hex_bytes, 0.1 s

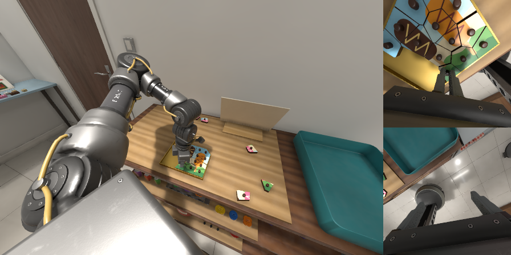R 565 246 -82, 0 100 0, 76 0 -65, 110. L -49 522 364, -11 99 -2, 17 0 -99, 10. Base. Head 41 39. Camera 566, 0 64 77, 100 0 0

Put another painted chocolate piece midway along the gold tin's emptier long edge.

800800800800800800000800800800800800800C75800800800800800
